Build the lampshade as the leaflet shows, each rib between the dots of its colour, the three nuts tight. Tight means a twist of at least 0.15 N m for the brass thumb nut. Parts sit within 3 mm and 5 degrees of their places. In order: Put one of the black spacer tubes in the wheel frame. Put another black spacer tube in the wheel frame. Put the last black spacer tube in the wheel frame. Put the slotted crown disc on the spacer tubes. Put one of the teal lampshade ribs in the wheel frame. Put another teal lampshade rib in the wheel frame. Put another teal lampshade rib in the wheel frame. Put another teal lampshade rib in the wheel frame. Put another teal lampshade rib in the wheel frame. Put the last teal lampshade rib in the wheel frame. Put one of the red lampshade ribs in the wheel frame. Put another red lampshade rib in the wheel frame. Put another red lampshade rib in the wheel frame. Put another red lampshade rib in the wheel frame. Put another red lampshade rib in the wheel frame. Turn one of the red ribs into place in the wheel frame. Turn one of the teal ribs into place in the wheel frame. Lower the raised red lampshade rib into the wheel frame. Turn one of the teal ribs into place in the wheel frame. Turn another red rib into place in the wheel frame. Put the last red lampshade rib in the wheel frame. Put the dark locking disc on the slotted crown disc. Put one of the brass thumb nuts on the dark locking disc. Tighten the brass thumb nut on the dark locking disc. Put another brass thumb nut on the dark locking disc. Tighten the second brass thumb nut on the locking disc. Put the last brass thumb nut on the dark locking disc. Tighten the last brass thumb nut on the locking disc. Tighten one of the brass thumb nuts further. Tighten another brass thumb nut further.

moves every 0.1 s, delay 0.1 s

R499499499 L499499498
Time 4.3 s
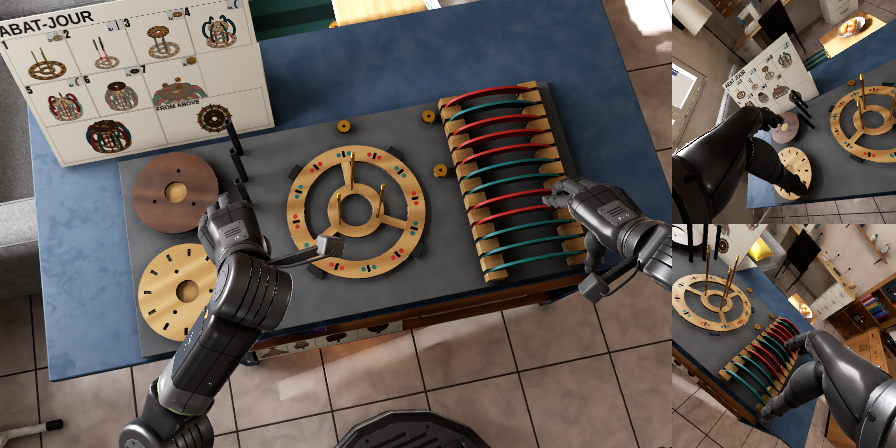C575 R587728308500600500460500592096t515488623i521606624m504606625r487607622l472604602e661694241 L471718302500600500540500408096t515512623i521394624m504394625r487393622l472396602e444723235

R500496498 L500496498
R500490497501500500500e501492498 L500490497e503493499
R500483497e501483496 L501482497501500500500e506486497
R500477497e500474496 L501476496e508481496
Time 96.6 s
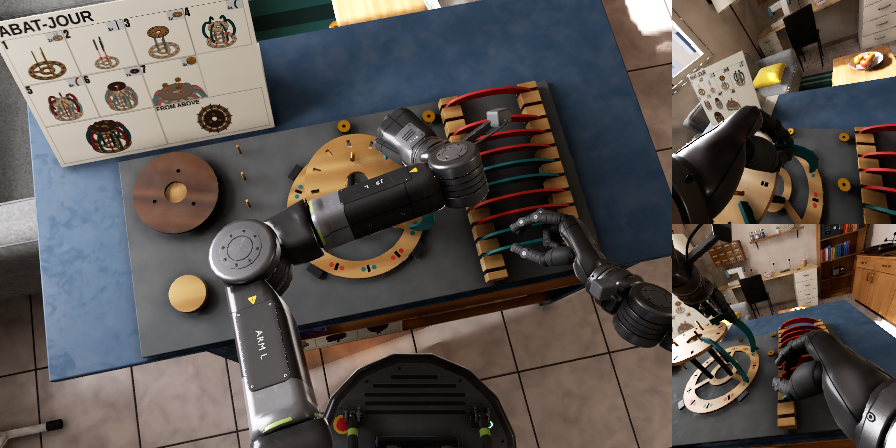C575 R576753312425563519517491598016t515531624i524562626m506562625r490541565l479539559e678718244 L530746353508597521569510428000t515461624i523445625m506446625r490458556l478459551e472713294

L499499499
hold
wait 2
L500501498500502502500
L501502498499503505500
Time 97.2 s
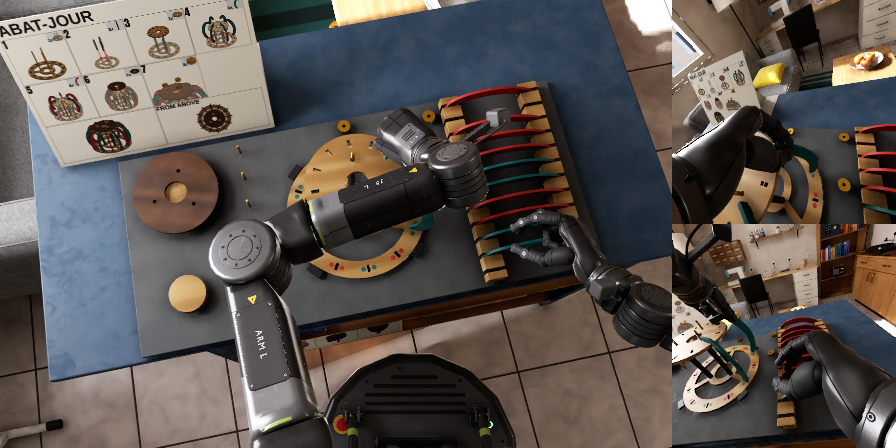C575 R576753312425564518517491598016t515531624i524562626m506562625r490541565l479539559e678718244 L531746353508597521568510428000t515461624i523445625m506446625r490458556l478459551e472713294

L501502499
L499501499
L499502499
L499502499
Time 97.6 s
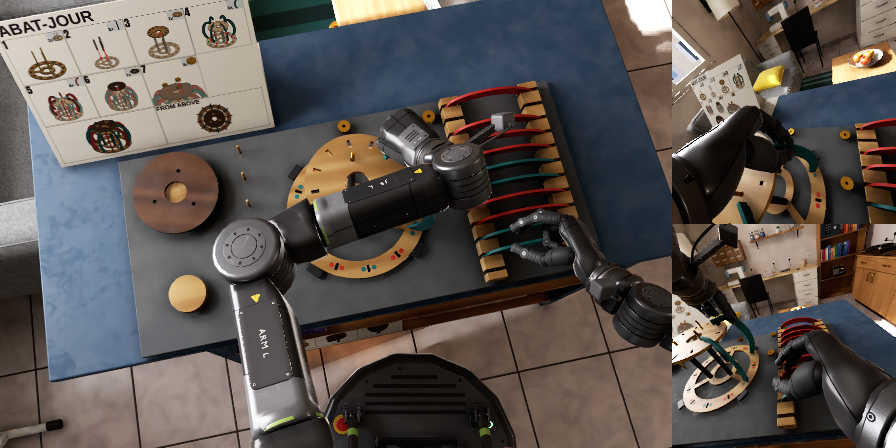C575 R576753312425564518517491598016t515531624i524562626m506562625r490541565l479539559e678718244 L531748352504598520566513426000t515461624i523445625m506446625r490458556l478459551e473713294

L499502499
L499501499
L499500499
L499500499
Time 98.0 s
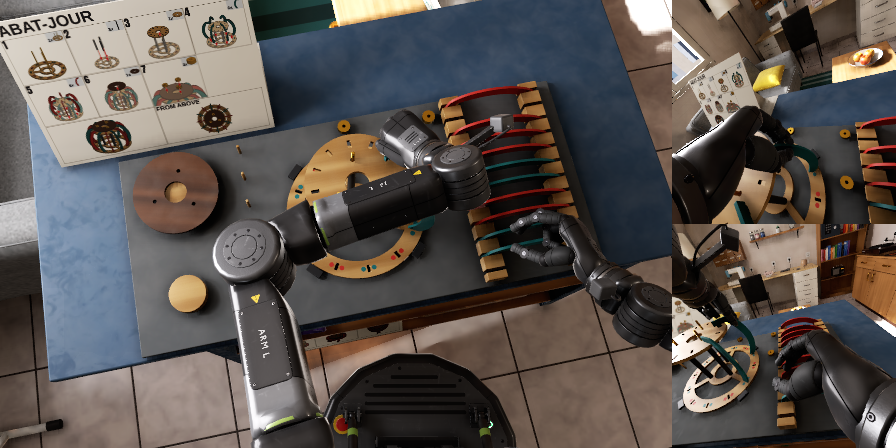C575 R576753312425564518517491598016t515531624i524562626m506562625r490541565l479539559e678718244 L531749353504598520566513426000t515461624i523445625m506446625r490458556l478459551e473713294

hold
hold
hold
hold
hold
L499501499
Lt502485495i499508497m499508496r500499499
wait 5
L499499500
L498497500
L498496500
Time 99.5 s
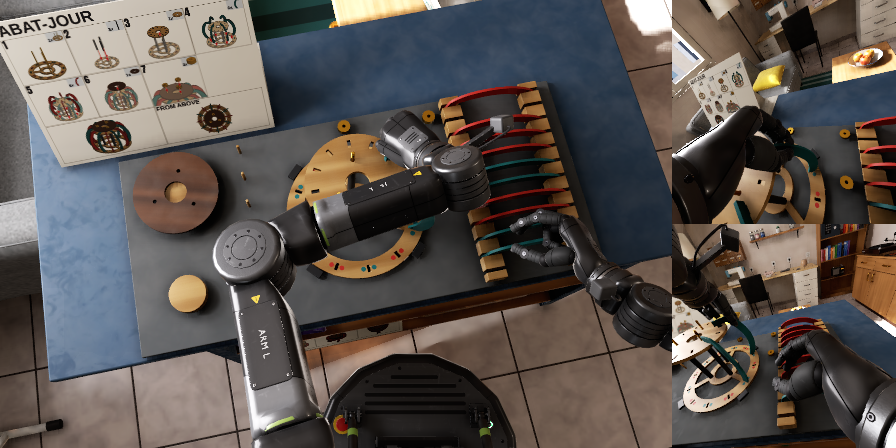C575 R576753312425564518517491598016t515531624i524562626m506562625r490541565l479539559e678718244 L531749353504598520566513426000t515461624i524445625m506446625r490457556l478458551e473713294

L499494499
hold
L499497499
hold
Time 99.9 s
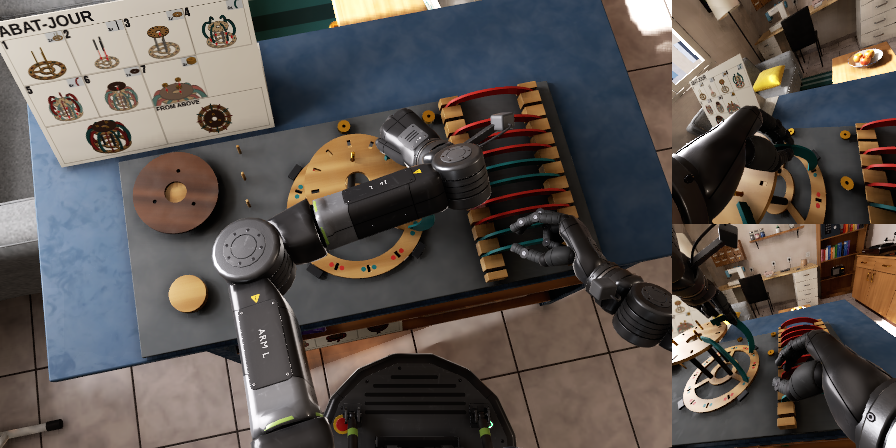C575 R576753312425564518517491598016t515531624i524562626m506562625r490541565l479539559e678718244 L531747353504598520566513426000t515461624i524445625m506446625r490457556l478458551e473713294

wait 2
L499499499
hold
L499499499499502499500
L498499500498503498500
L498499500498502498500
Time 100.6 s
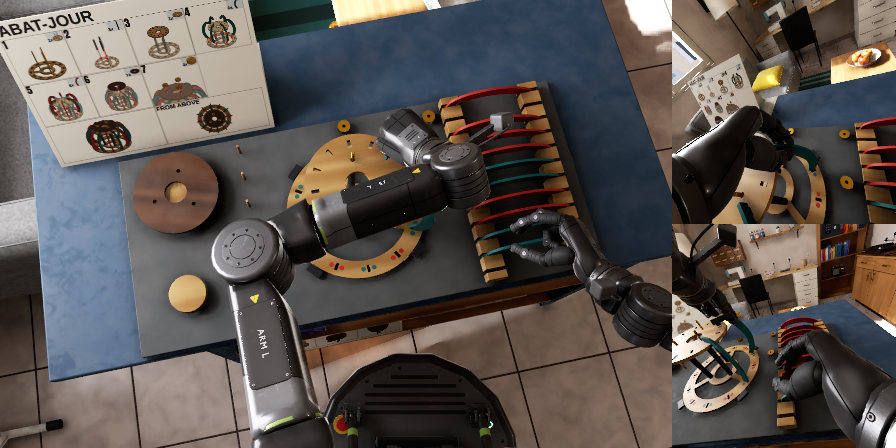C575 R576753312425564518517491598016t515531624i524562626m506562625r490541565l479539559e678718244 L531747353505598519565511424000t515461624i524445625m506446625r490457556l478458551e472713294

L498500499
L499501499
L499502499
L499502499
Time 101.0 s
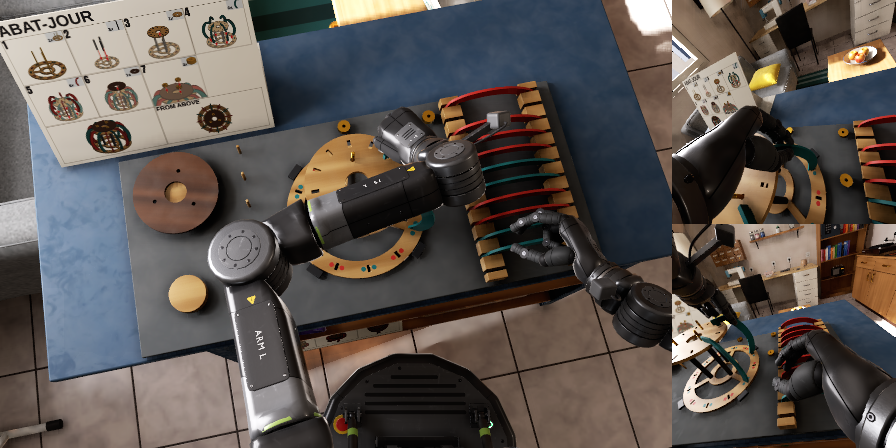C575 R576753312425564518517491598016t515531624i524562626m506562625r490541565l479539559e678718244 L531748353506598518564509424000t515461624i524445625m506446625r490457556l478458551e472713293

L499502499
hold
L499500499
hold
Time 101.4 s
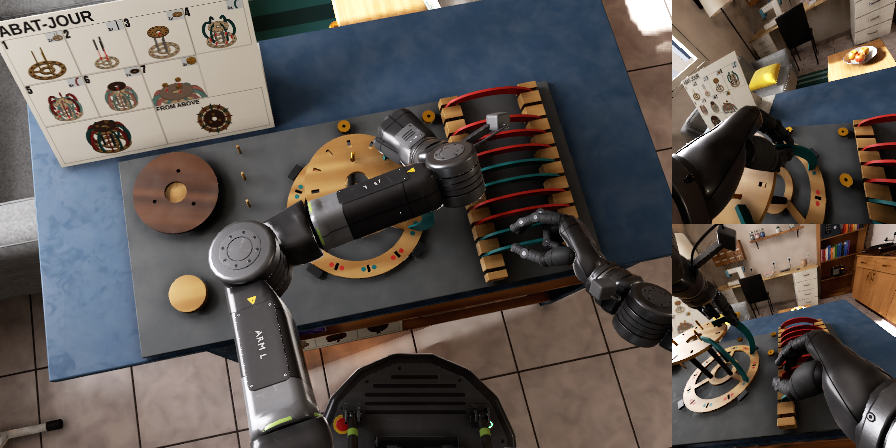C575 R576753312425564518517491598016t515531624i524562626m506562625r490541565l479539559e678718244 L531749353506598518564509424000t515461624i524445625m506446625r490457556l478458551e472713293

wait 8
L498501499
L498503499
L499503499
L499502499t502488496i499506498m500506497
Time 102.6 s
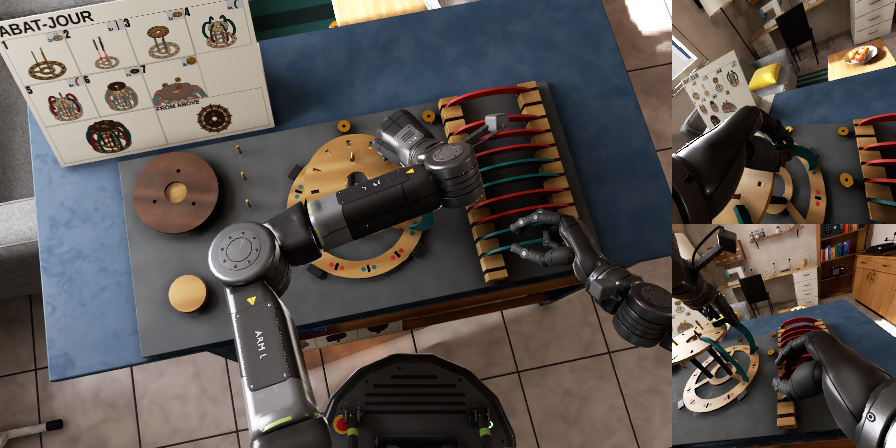C575 R576753312425564518517491598016t515531624i524562626m506562625r490541565l479539559e678718244 L530750353506598518564510424000t515461624i524445625m506446625r490457556l478458551e471714293

L499501499t500496499i500502499m500502499
Lt500501500i500499500m500499500
Lt500501500m500499500
Lt500502500i500498500m500498500
Lt500502500i500497500m500498500
Lt500506500i500494500m500494500r500501501l500501501
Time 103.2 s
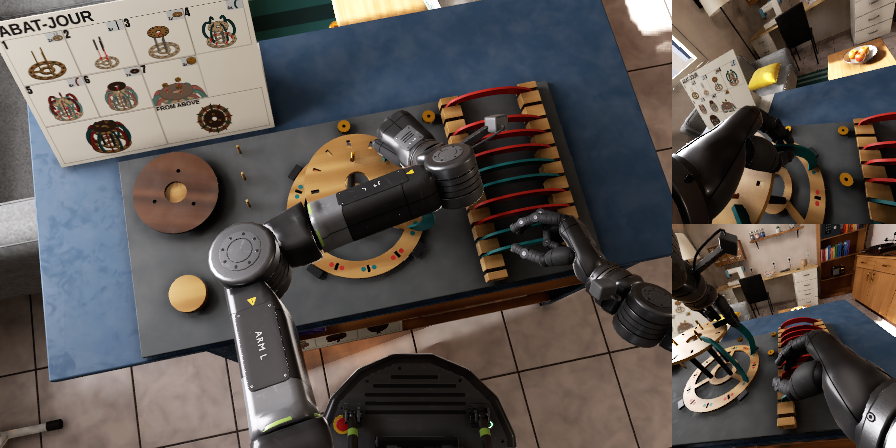C575 R576753312425564518517491598016t515531624i524562626m506562625r490541565l479539559e678718244 L530751353506598518564509424005t515463625i524443625m506444625r490457556l478458551e471714293

Lt500506500m500494500r500501502
Li500496500r500500505l501502505
Lm500498500r500501504l501501504
R499499502500500497500t500501500i500499500m500499500 L499495499r500501507l501502504
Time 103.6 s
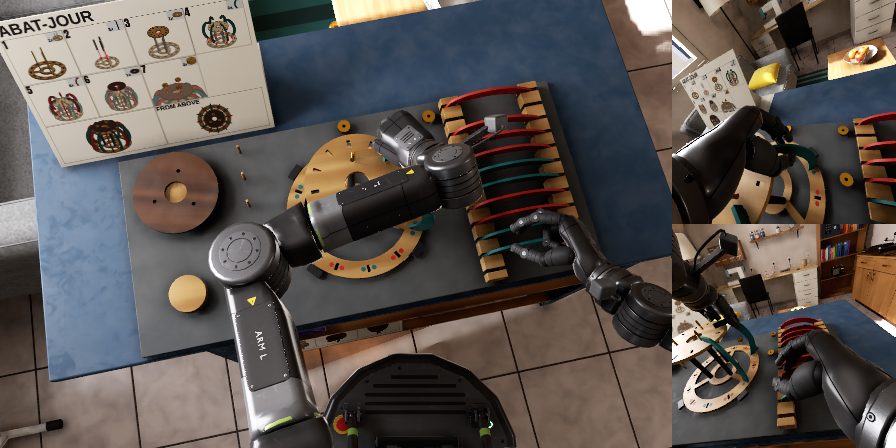C575 R576753312425564518517491598016t515531624i524562626m506562625r490541565l479539559e678718244 L530751353506598518564509424017t515469625i524437625m506438625r490458559l478460554e471714293

R500499510501499491500 L496485496l500500504
R500499519502497484500 L494471494r500501504e494485503
R501499529502495476500e487487537 L492456494r500500502l501500502e494477505
R501499535502494470500e481484545 L493447494501503501500t500501500i500499500m500498500l501500501e494473504
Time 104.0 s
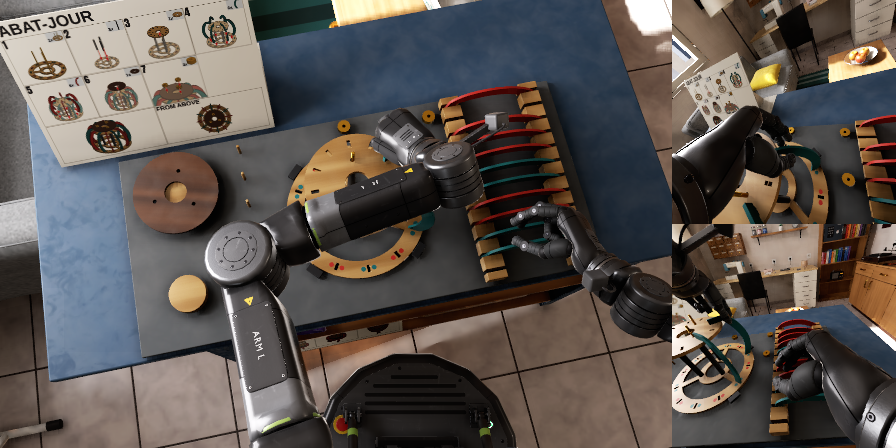C575 R576754317436575517512487598014t515532624i524562626m506561625r490541565l479539559e674716253 L529743351506598518564510424017t515469625i524437625m506437625r490460565l478461559e469709294

R501499537502494467500e476485546 L496447493503510503500e490473502
R500500536502494467500e472487545 L499455491506519507500
R500501535503494467500e469486543 L500471489508527510500
R501501536503494467500 L500483487510532511500
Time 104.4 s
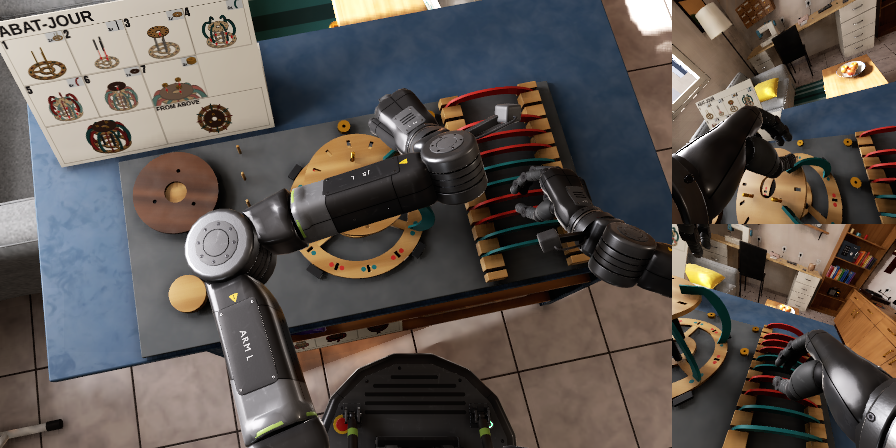C575 R579755333474595516496483598014t515532624i524561626m506561625r490541565l479539559e663710272 L528723349503597523548518414020t515470625i524436625m506435625r490459566l479461559e463699293

R501501537503494467500 L500488486510534512500
R500506535502494469500 L500490486510535512500
R500516529502495474500 L500490486511535512500e463494478
R501523520502497481500 L499490486511534511500e462493475
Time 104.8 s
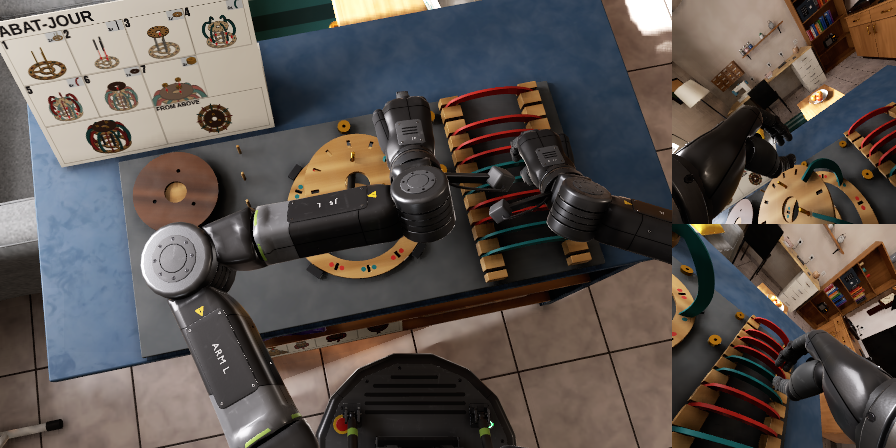C575 R581758349518597518480486597014t515532624i524561626m506561625r490541565l479539559e649706285 L528718344501593536497536407020t515470625i524436625m506435625r490459566l479461559e449697286

R501524509 L500490486510534511500e465493474
R500519501501499497500 L501490486510534511500e467494473
L501490487511534511500e471492473
L500490487510535512500
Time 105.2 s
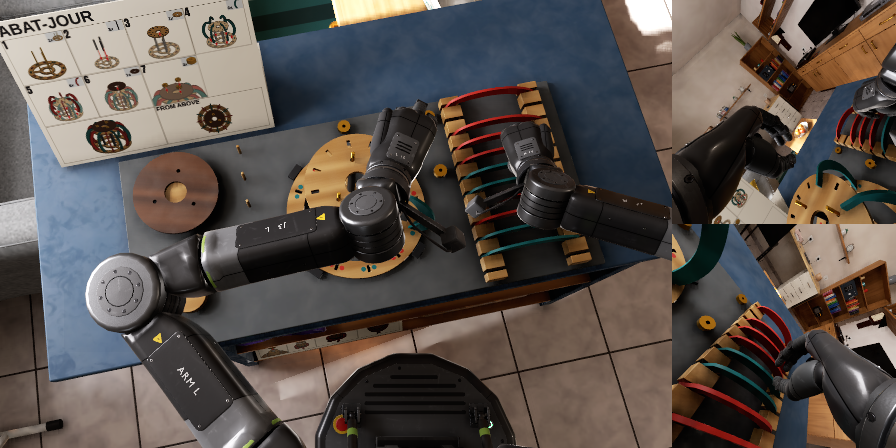C575 R581767353529594520476487596014t515532624i524561626m506561625r490541565l479539559e645709287 L528714339506587549448545427020t515470625i524436625m506435625r490459566l479461559e435694275

R501499499 L499491488510535512500
L499491489510533511500
L500491490509530509500e489478485
L500491492507526508500e493479490
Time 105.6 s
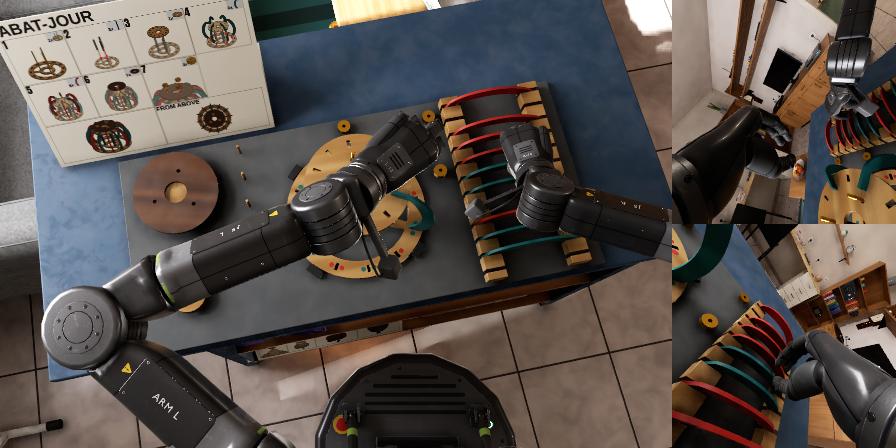C575 R581767353529594520476487596014t515532624i524561626m506561625r490541565l479539559e645709287 L528710334517581556414540468020t515470625i524436625m506435625r490459566l479461559e428686267

L499491493507525508500e497489495
L500492492507525509500e499504500
L500492492508526509500e502516505
L500492490509529510500e508517511
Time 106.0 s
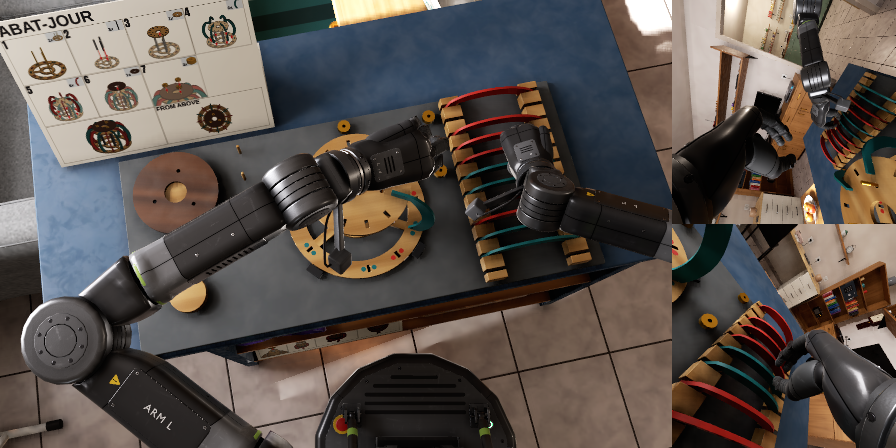C575 R582767352529594520476487596014t515532624i524561626m506561625r490541565l479539559e645709287 L528707331528578556405530505020t515470625i524436625m506435625r490459566l479461559e428687266

L500489489510532511500
L501491490509528509500
L501493492506522507500
L501496495503513505500
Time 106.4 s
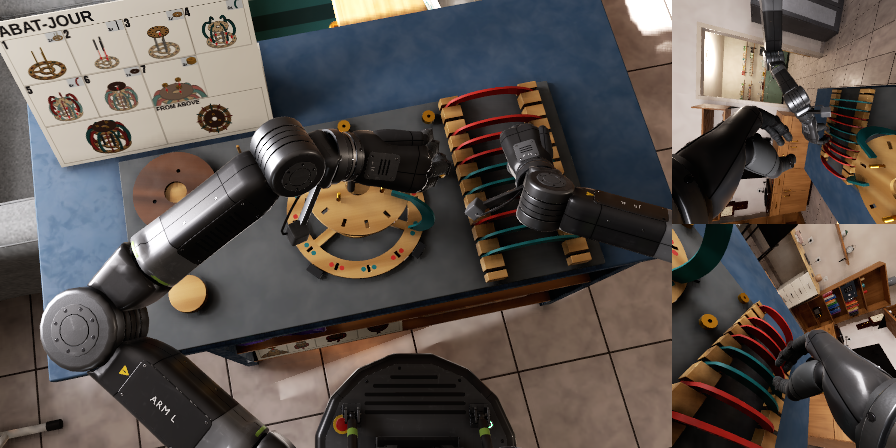C575 R582767353529594520476487596014t515532624i524561626m506561625r490541565l479539559e645709287 L529704327540575552412514546020t515470625i524436625m506435625r490459566l479461559e431690271

hold
hold
hold
hold
hold
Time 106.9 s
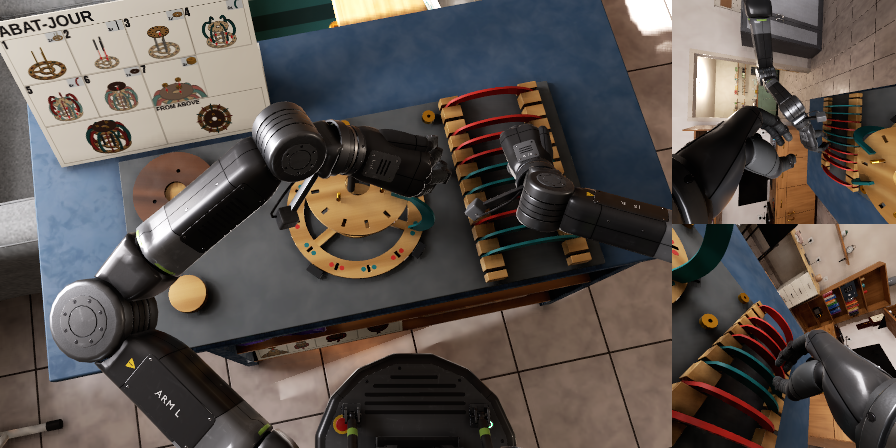C575 R581767352529594520476487596014t515532624i524561626m506561625r490541565l479539559e645709287 L529703327541576550416511553020t515470625i524436625m506435625r490459566l479461559e432689272

R501499500 L502499500
hold
hold
R501499499
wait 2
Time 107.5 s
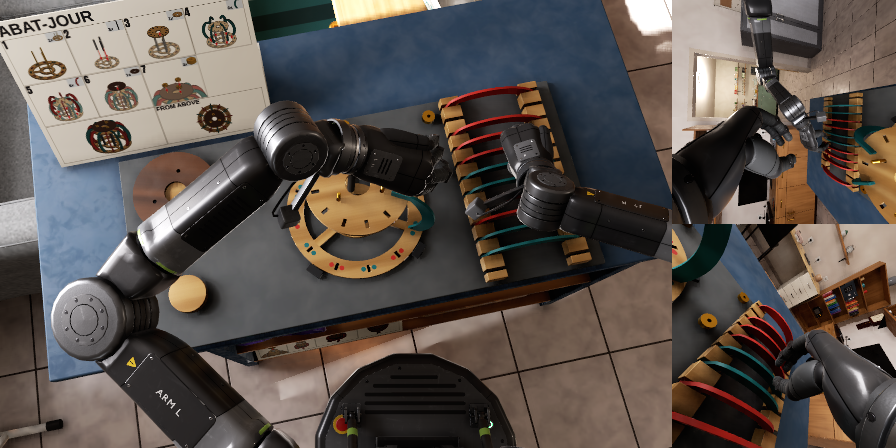C575 R582767353529594520476487596014t515532624i524561626m506561625r490541565l479539559e645709287 L529703327541576550416511553020t515470625i524436625m506435625r490459566l479461559e433689273

R502505499
R503512500
R502516500
R501515500t500502500i500497500m500498500
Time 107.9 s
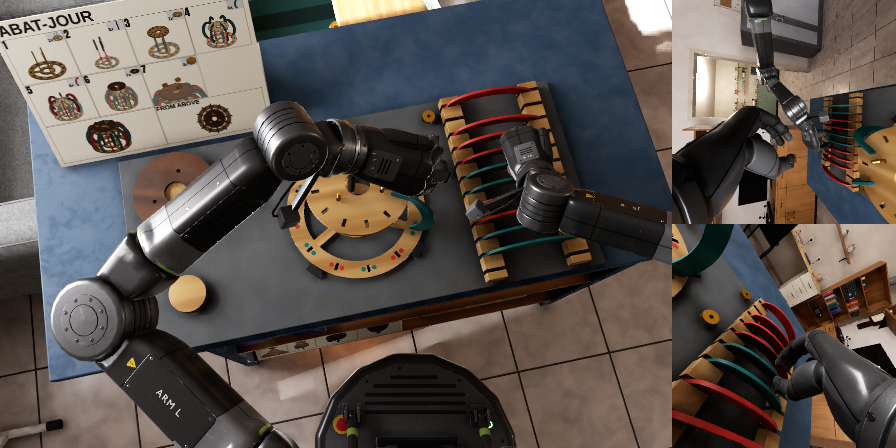C575 R582771353529594520476487596014t515532624i524561626m506561625r490541565l479539559e645711286 L529703327541576550416511553020t515470625i524436625m506435625r490459566l479461559e433689273

R500509499t500504500i500495500m500495500
Rt500504500i500494500m500495500
Rt500504500i500494500m500495500
Rt500504500i500494500m500495500
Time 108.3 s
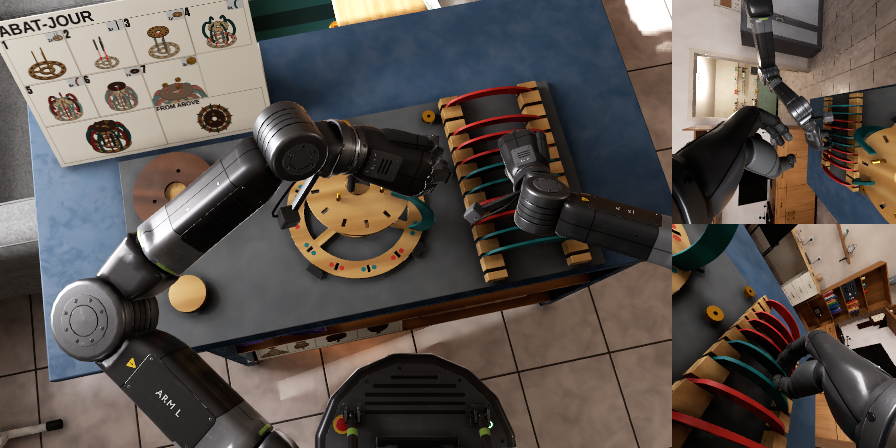C575 R582773353529593521476486596004t515536624i524555626m506557625r490541565l479539559e644712286 L529703327541576550416511553020t515470625i524436625m506435625r490459566l479461559e433689273

Rt500503500i500495500m500495500
Rt500503499i499497499m500499499
R501499499t501510497i498495498m500497498r500500499l500500499
Rt502516494i497493496m500495496r500500497l500500497
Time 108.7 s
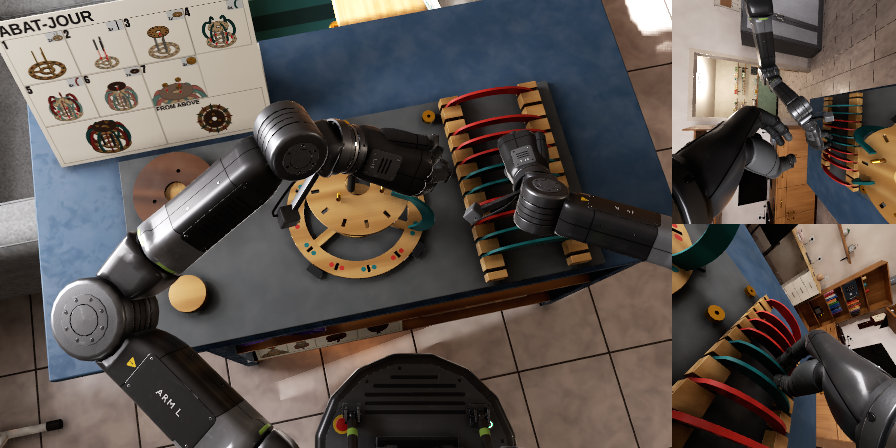C575 R582774353529594520476487596002t515537625i524553626m506554625r490541565l479539559e644713286 L529703327541576550416511553020t515470625i524436625m506435625r490459566l479461559e433689273

Rt502518493i498491496m500493496l501500497
R501492499i498490496m499492496r500500497
R501479499r500500497l501501498e503488503
R500465500l500500498e504480504
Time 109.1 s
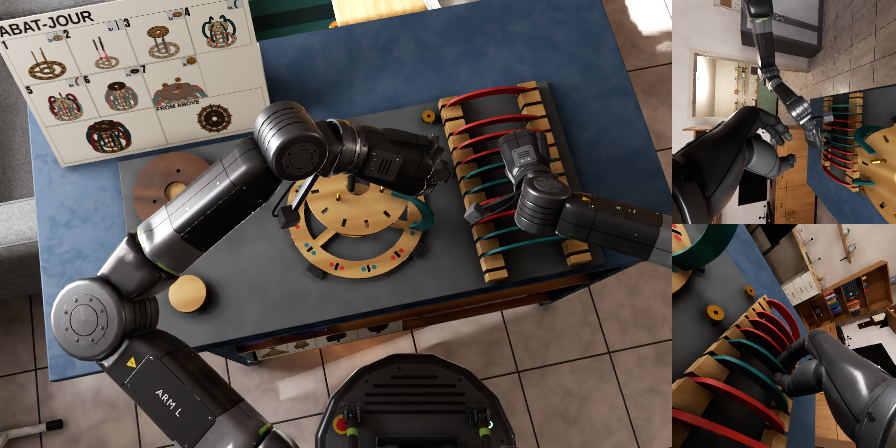C575 R583770353529594520476487596000t515539624i524553626m506554625r490541561l479540556e645711286 L529703327541576550416511553020t515470625i524436625m506435625r490459566l479461559e433690273

R498453499499499501500r500500497l500500498e506476503
R492447499497495503500l500500498e506474502
R482450497494489507500r500501497l500501498e504475502
R472456497490482511500e502478502
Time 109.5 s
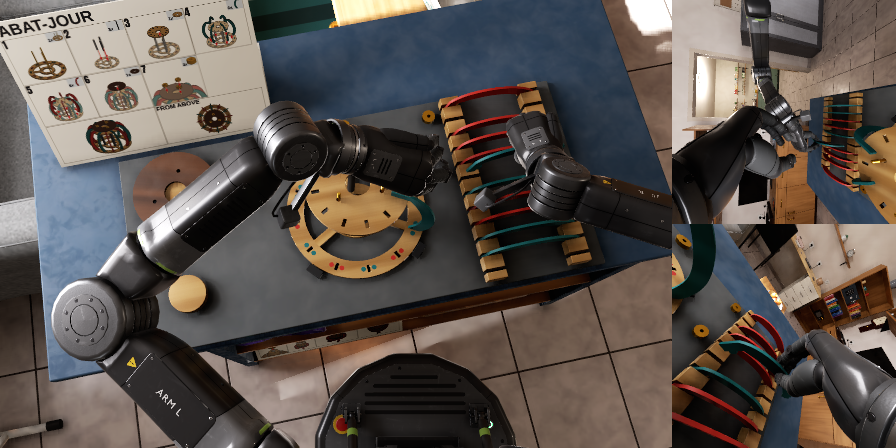C575 R578751353523596518469490594000t514539624i524553626m505554625r491541558l479540553e647700287 L529703327541576550416511553020t515470625i524436625m506435625r490459566l479461559e433690273

R464465497487476514500e498484503
R459468498485473516500t503517494r499501499l500501499
R456470498485472517500
R455471498485472518500
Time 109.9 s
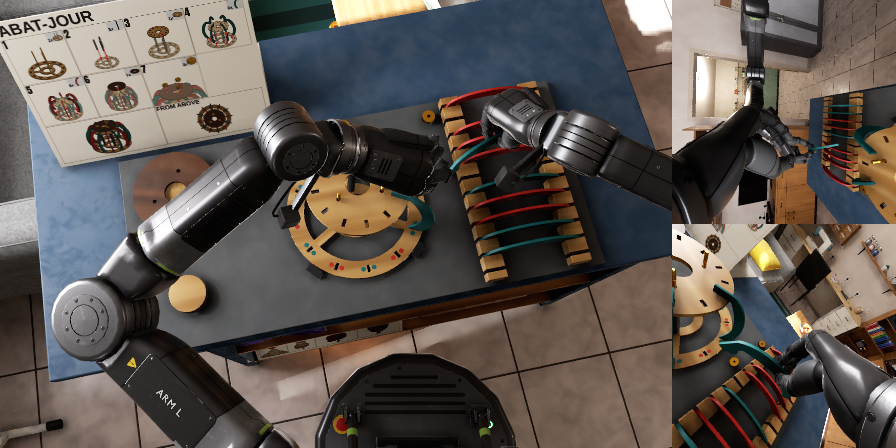C575 R561737351498600502438498578000t515538624i524553626m505554625r490542557l478541552e644695290 L529703327541576550416511553020t515470625i524436625m506435625r490459566l479461559e433690273

R455472498485472518500
R459475498486475516500 L503506504
R467480498489479513500 L508519514
R479487498493486509500 L510525518e510508511
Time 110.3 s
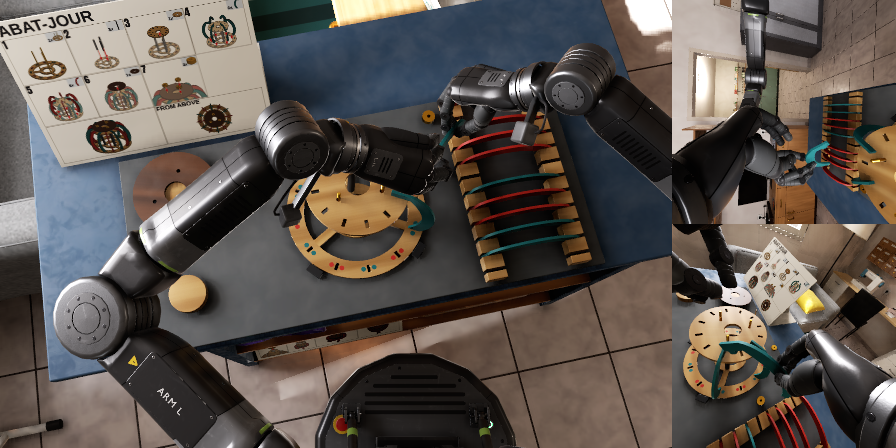C575 R543727350480596478415494552000t515538624i524553626m505554625r490542557l478542552e629698296 L530707330541576550416511553020t515470625i524436625m506435625r490459566l479461559e434691274

R491494498 L508515511e507504507
R499497498499499501500
R502497498500500501500
hold
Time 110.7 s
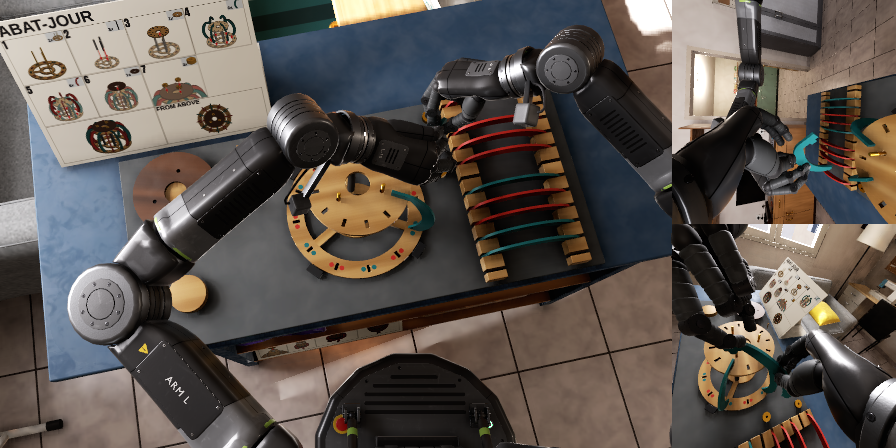C575 R541725349477594474412492547000t515538624i524553626m505554625r490542557l478542552e625698296 L532711333541576550416511553020t515470625i524436625m506435625r490459566l479461559e436692276

hold
hold
L501500499
L501500499
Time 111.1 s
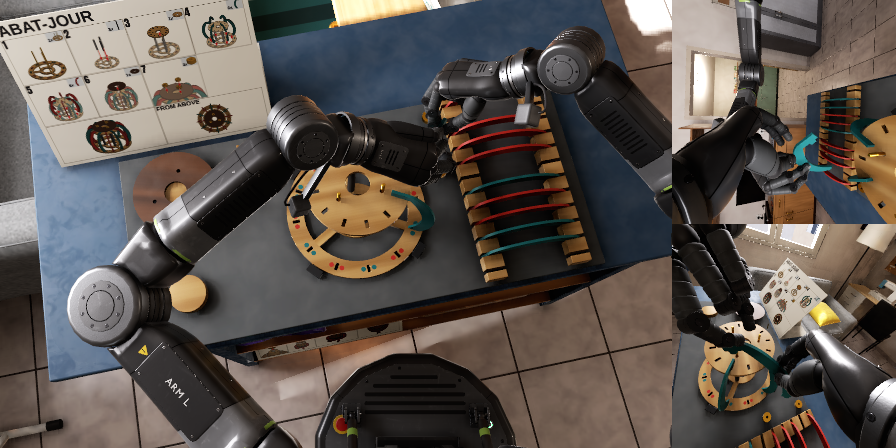C575 R541725350477594474412492548000t515538624i524553626m505554625r490542557l478542552e625698296 L532711333541576550416511553020t515470625i524436625m506435625r490459566l479461559e436692276

R501499498 L503503502501498499500
L506508506500496498500
L508512508
L507513510
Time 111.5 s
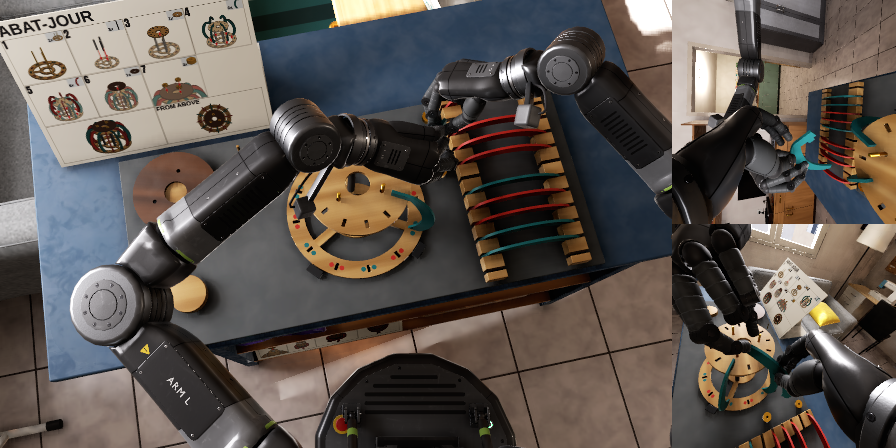C575 R541725349477594474412492548000t515538624i524553626m505554625r490542557l478542552e626698296 L534714335541575551414513550020t515470625i524436625m506435625r490459566l479461559e437694277

L506513510
L506512509t500497500i500502500m500501500
L504507505t500494500i500504500m500504500
L502502501501500500500i500505500
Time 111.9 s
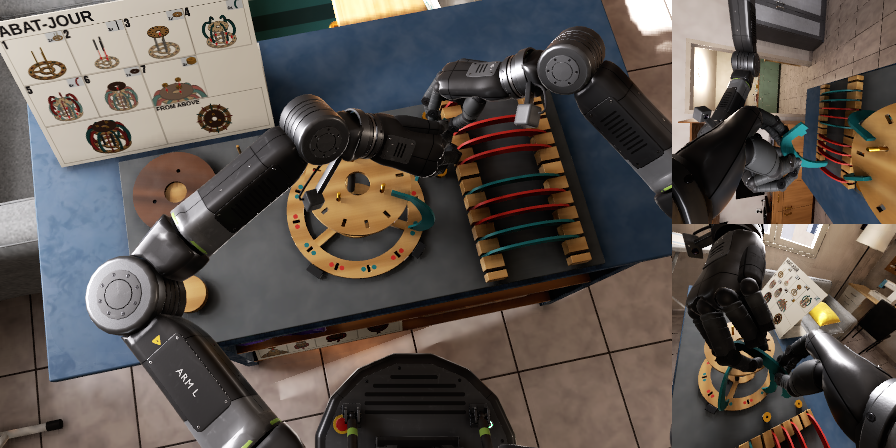C575 R541726350477594474412492548000t515538624i524553626m505554625r490542557l478542552e626698296 L536719339541575551414513550016t515468625i524438625m506437625r490459566l479461559e440697279

Lt500495500i500505500m500504500
Lt500495500i500505500m500504500
Lt500495500i500505500m500504500
Lt500495500i500505500m500504500
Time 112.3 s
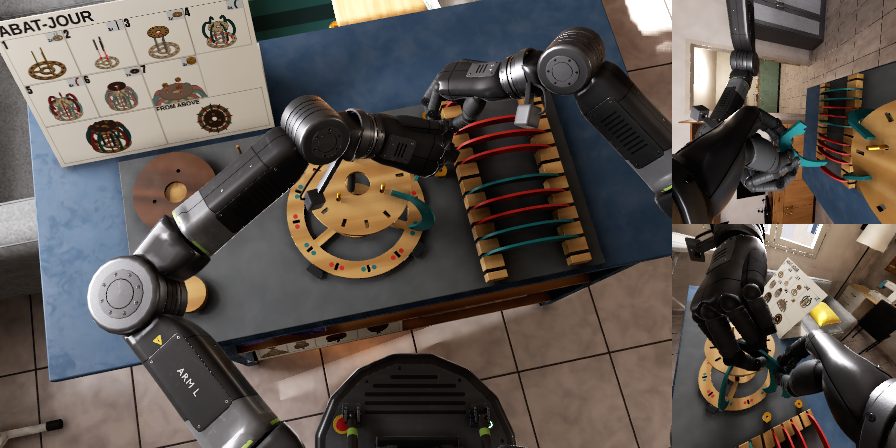C575 R541725350477594474412492548000t515538624i524553626m505554625r490542557l478542552e626698296 L536719339541575552414512550004t515462625i524443626m506442625r490459566l479461559e440697279

Ri497489496m500493497r500501499l500500499 Lt500499500i499501500m500505501
Lt500500499m500505500
Lt500492497i499505498m500502498
Lt501484495i499508498m500503497r500500497l500500498
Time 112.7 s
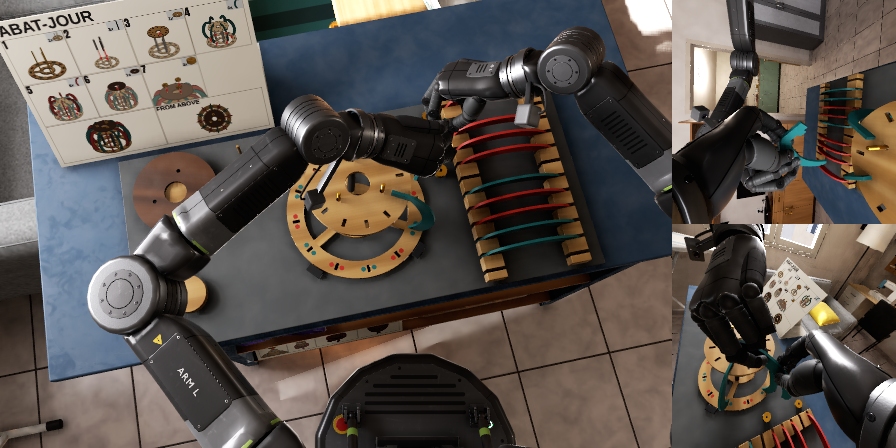C575 R541725350477594474412492548000t515538624i524553626m506554625r490543556l478542551e626698296 L536719339541575552414512550002t515462625i524445626m506445626r490459566l479461559e440697279

Rt502514495i497491496m500494497 Lt502479493i498510497m499506496
Rt501505498i499497499m500498499 Lr500500497l501500497
Rt500499500i500501500m500501500 Lt501482493i497511496m499508496r500500497
Ri500502500m500502500 Ll501499498
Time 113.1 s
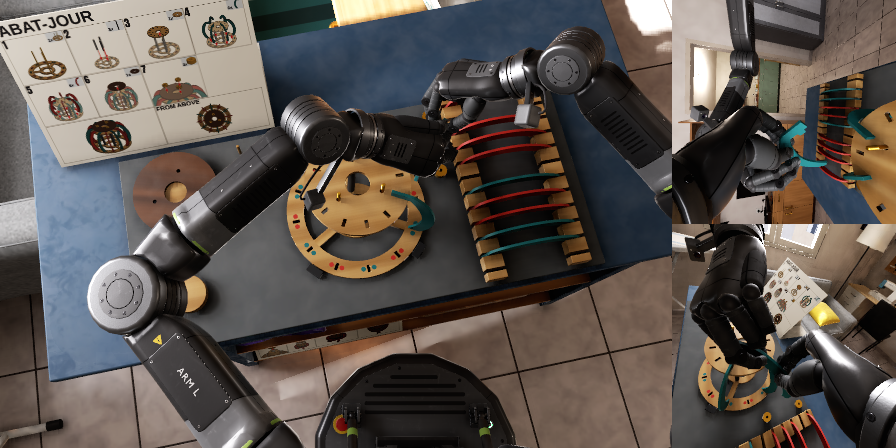C575 R541725350477594474412492548002t515537624i524554626m506554625r490543556l478542551e626698296 L536719339541575552414512550000t515459625i524445626m506444625r490460562l479461556e440697279

Rt500499500i500502500m500502500 Lt502483493r500500497l500500498
Rt500498500i500502500m500503500
R501498499t500495500i500506500m500505500r500499501l500500501 Lr500499497l500500498
R502489502t501494500i500508500m500506500r500498504l500499504
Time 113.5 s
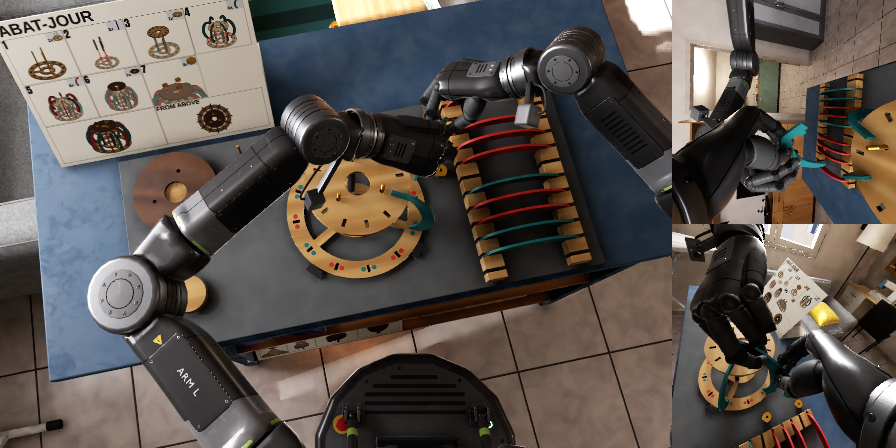C575 R541725350477594474412492548008t514534624i524557626m506558625r490543556l478542551e626698296 L536719339541575552414512550000t515459624i524445626m506444625r490459559l479461554e440697279

R505479505500501500500t501497500i500506499l501497504 L500498500500499500500
R516481507497509504500r500499507l501499504 L494496505502494500500r500499498l500499498
R529492508494520509500l500500503 L486494513505487500500
R540507506491527513500r500500504l500500503e551517480 L478490523508478500500e486486487
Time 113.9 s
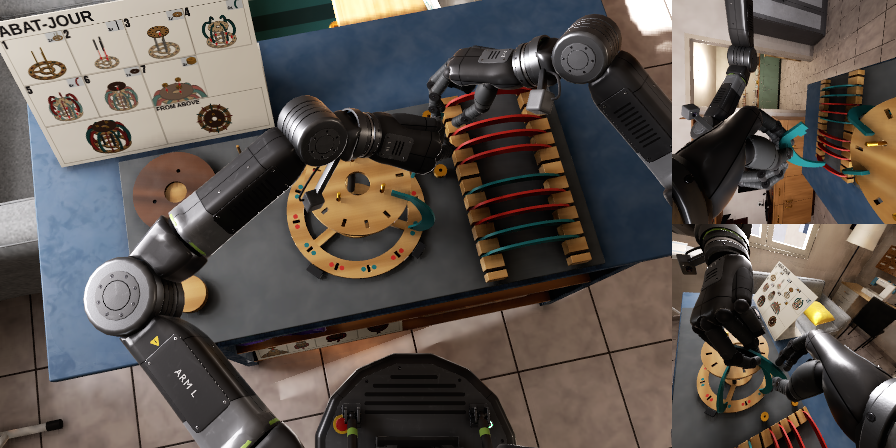C575 R546719353468591474420489559016t515531624i524563625m506562625r490541563l478540556e631697295 L532719342536573557410511542000t515459624i524445626m506444625r490458557l478460552e438696277

R544517502490531515500r500500502 L471486532510471500500r499499499l500499499e486481487
R544522499489532515500i500499500r500500502l501500502 L467488535507469500500e489482489
R542522499490532515500 L464495535501470499500e495487495
R534519500491527513500l501500501 L465511531489475499500e502493502
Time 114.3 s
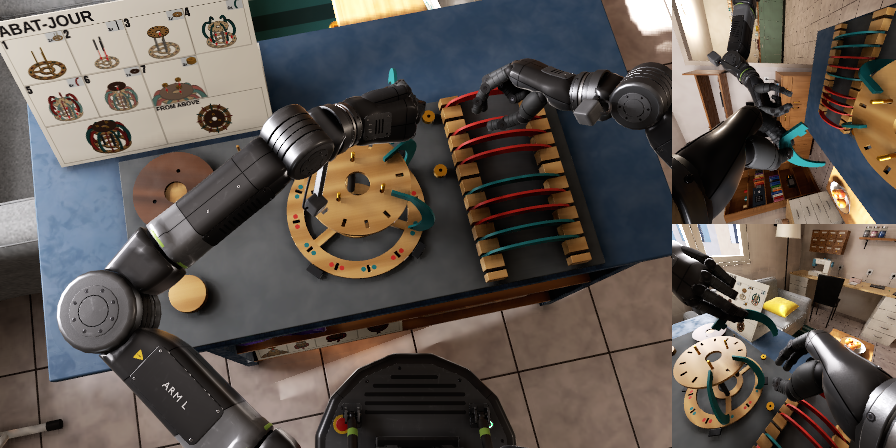C575 R564727354440578483458487590016t515531624i524562625m506562625r490541566l479540559e654705282 L518715357508568573400509503000t515459624i524445626m506444625r490457556l478459551e433689273

R524514499493519509500 L467526524476482497500e510500511
R513506500496511505500 L473536516468490495500
L480543508465496494500
L487544501467500494500
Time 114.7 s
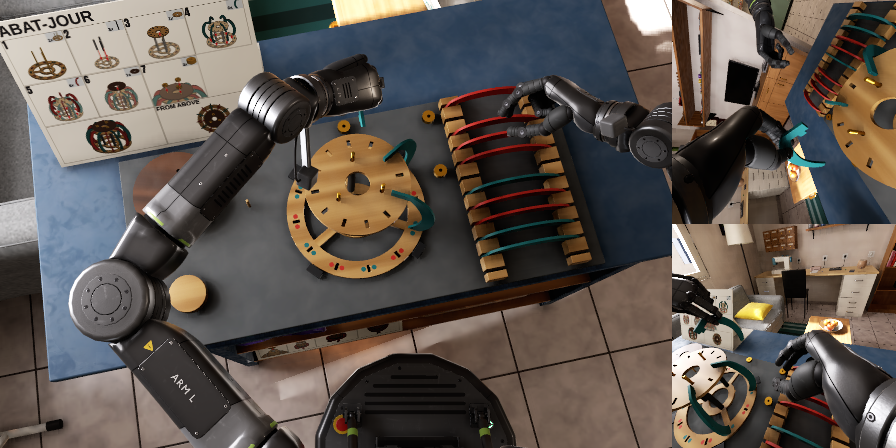C575 R570731354430571490477490597016t515531624i524562625m506562625r490541566l479539559e660707276 L507730364502592539402511481000t515459624i524445626m506444625r490457556l478459551e439692279

L491546496472501494500
L496537495483500496500
L499524496493500499500e508508505
L500510498
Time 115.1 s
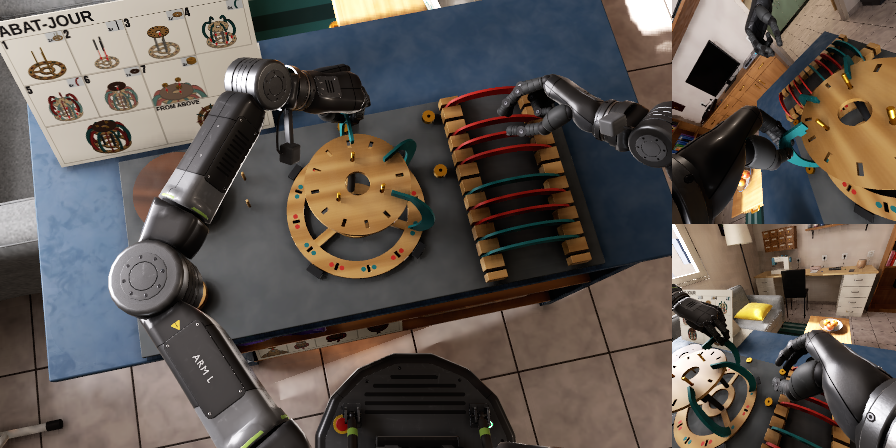C575 R570731355431571490476490597016t515531624i524562625m506562625r490541566l479539559e660707276 L505746362508599512403511479000t515459624i524445626m506444625r490457556l478459551e445698283

hold
hold
hold
hold
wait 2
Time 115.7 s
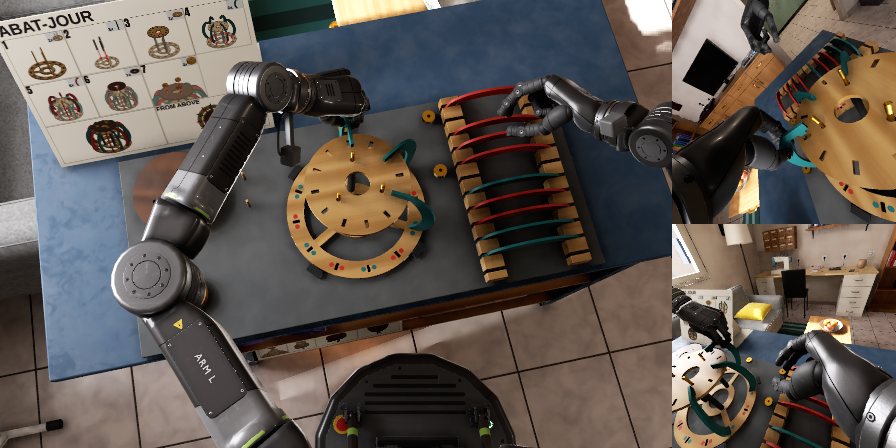C575 R570731354431571490476490597016t515531624i524562625m506562625r490541566l479539559e660707276 L504747362508599513403510479000t515459624i524445626m506444625r490457556l478459551e445698283

hold
hold
L499498498
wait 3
L499501499498500498500
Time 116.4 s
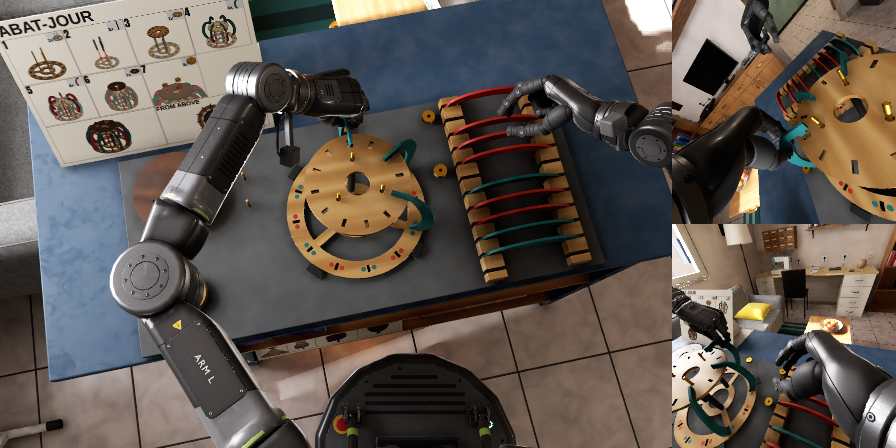C575 R570731354431571490476490597016t515531624i524562625m506562625r490541566l479539559e660707276 L504747362508599513403511479000t515459624i524445626m506444625r490457556l478459551e445698283

L498503499496500496500
L498504499
L500502498
L501501498
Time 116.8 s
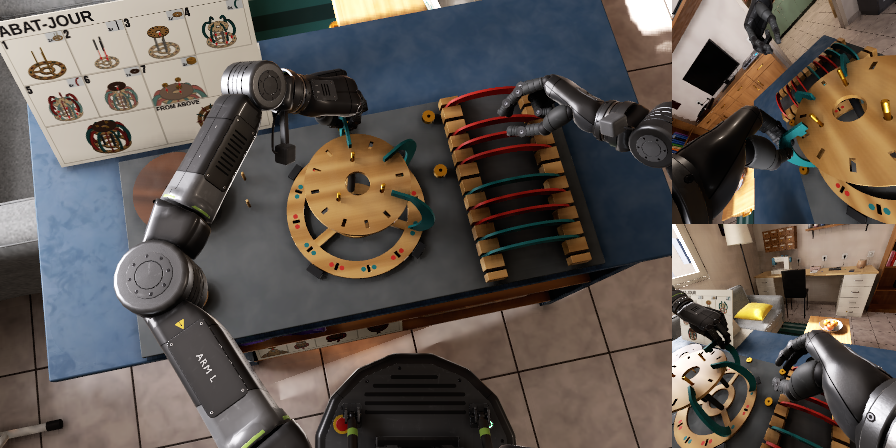C575 R570731354431571490476490597016t515531624i524562625m506562625r490541566l479539559e660707276 L504748362511599509403513479000t515459624i524445626m506444625r490457556l478459551e446700284

L500501499
L500502499
Lt502484494m499509495
L500501499
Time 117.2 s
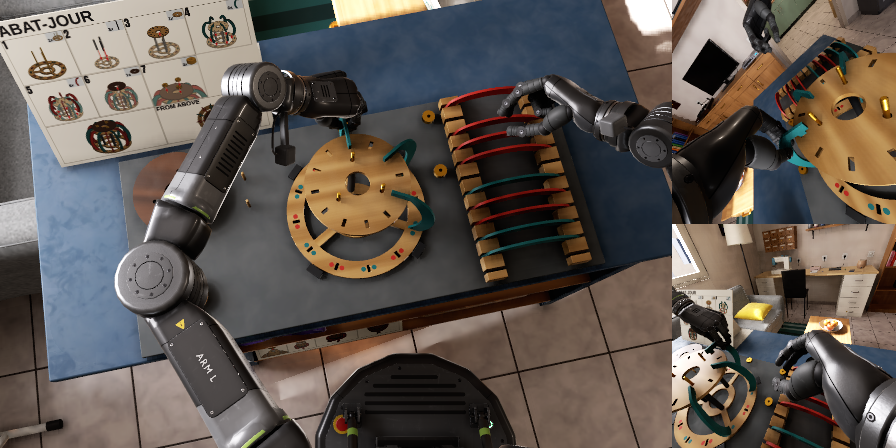C575 R570731354431571490476490597016t515531624i524562625m506562625r490541566l479539559e660707276 L504749361511599509403513479000t515459624i524445626m506444625r490457556l478459551e446700283

L500500499
hold
hold
hold
